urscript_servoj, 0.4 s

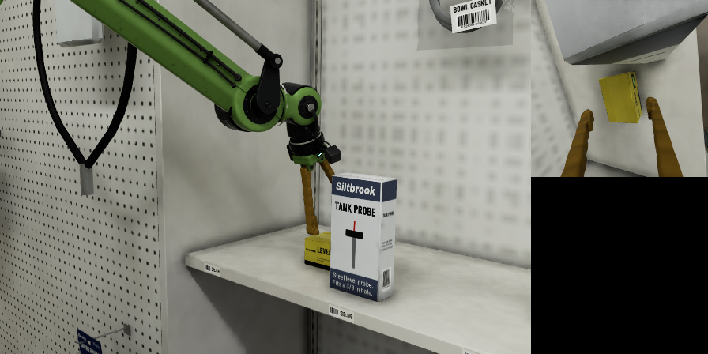R joints 60 33 123 7 66 74, 505 -731 118, 29 -29 -91, -64 65 -41, 96. Torso joints 313. Camera -648 -596 373, 99 0 -15, 0 -100 0
servoj([1.0450, 0.5786, 2.1496, 0.1272, 1.1526, 1.2973])
rq_move(0)
set_torso([0.313])

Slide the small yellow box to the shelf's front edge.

servoj([1.0404, 0.6568, 2.2059, 0.1202, 1.1505, 1.3120])
